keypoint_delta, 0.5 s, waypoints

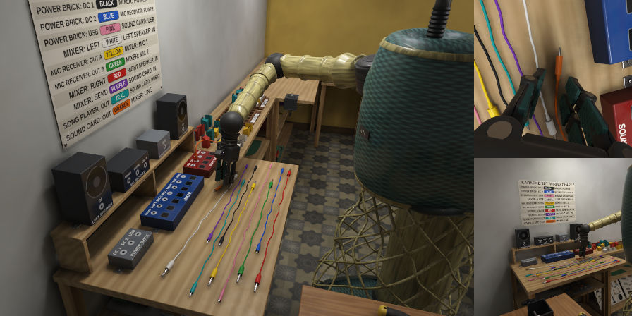R -37 721 1203, -10 99 -9, -69 -1 73, 34. Base. Camera 762, 1 46 89, 100 -2 0

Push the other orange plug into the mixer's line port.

R539517539410435405407436402 B500500500
